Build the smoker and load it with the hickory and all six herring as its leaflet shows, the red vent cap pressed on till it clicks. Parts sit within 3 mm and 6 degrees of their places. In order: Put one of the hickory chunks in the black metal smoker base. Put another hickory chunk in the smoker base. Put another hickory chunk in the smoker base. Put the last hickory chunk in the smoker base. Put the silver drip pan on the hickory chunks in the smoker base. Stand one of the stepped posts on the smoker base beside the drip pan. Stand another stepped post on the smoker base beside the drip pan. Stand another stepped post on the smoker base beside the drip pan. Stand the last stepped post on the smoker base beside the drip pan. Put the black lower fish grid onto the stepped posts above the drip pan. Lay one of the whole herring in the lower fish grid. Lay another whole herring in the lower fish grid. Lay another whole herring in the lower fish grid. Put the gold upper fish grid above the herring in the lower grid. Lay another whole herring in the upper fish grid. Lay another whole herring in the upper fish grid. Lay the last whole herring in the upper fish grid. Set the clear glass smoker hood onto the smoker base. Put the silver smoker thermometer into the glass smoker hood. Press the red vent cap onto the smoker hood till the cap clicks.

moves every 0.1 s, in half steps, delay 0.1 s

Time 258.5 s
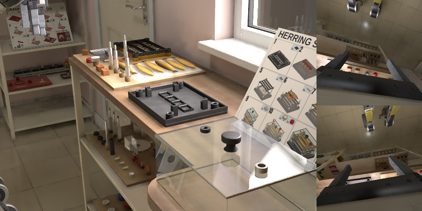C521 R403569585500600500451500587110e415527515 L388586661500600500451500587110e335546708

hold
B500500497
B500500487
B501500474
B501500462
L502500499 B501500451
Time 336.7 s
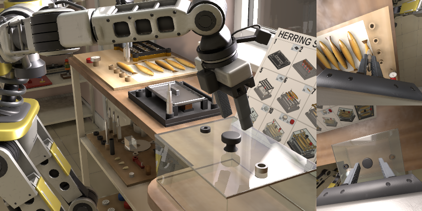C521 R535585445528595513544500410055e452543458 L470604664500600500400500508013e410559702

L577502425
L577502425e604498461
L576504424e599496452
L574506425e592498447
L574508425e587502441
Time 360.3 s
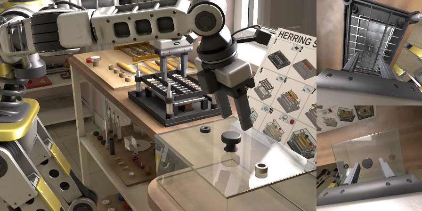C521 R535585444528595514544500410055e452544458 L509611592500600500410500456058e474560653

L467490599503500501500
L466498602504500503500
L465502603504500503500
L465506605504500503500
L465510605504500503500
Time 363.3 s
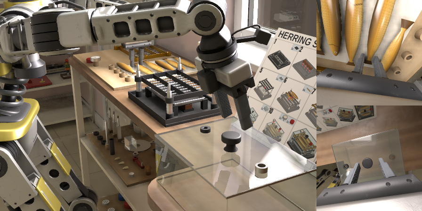C521 R535585445528595513544500410055e452543458 L474630689495599510410500456027e409562702

hold
L500500500500500500496
hold
L500500500500500500496
hold
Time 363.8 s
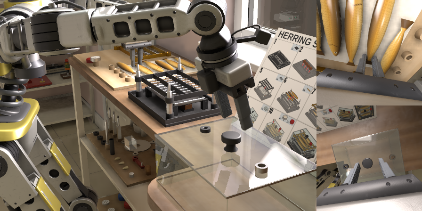C521 R535585445528595513544500410055e452543458 L474630689495599510410500456016e409562702

L500500500500500500496
hold
hold
L500500500500500500506
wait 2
L500478500
L502456495
L504436473
L507430447
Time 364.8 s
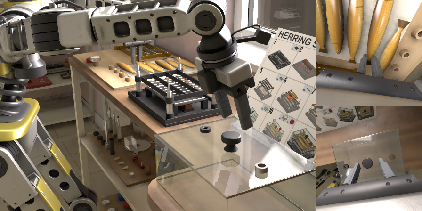C521 R535585445528595513544500410055e452543458 L475625688495599510410500456015e408561702

L512440422
L516458402
Re500500500 L518472393e571492485
L520480389e579488478
L526484391
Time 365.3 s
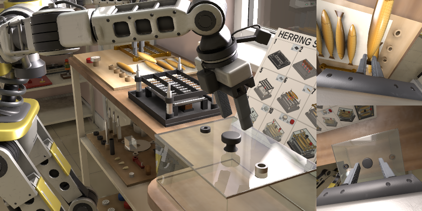C521 R535585445527595513544500410055e452543458 L478611667495599510410500456015e420560700

L531486393
L540486397
L548486400
L556484402
L560484405497500499500
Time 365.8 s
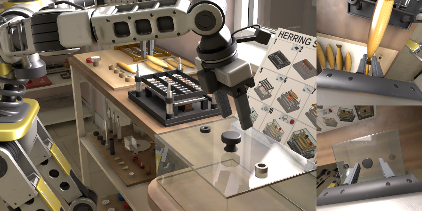C521 R535585445528595513544500410055e452544458 L488607639495599510410500456015e446558689

L566488409
L570490413
L569498418
L564510427
L546524450
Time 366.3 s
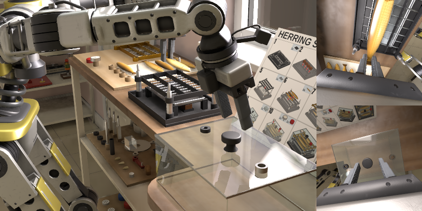C521 R535585445528595513544500410055e452544458 L506605616494599510410499456015e466557668

L526530471
L511522490
hold
hold
hold
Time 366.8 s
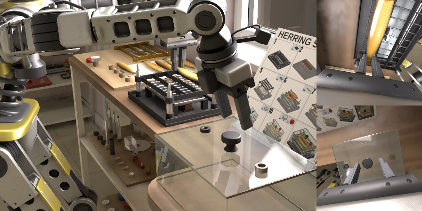C521 R535585445528595513544500410055e452544458 L513610608495599509410500456015e471559659

L501508502
L498518501500502500500
L498522501
L500520500
L500516500
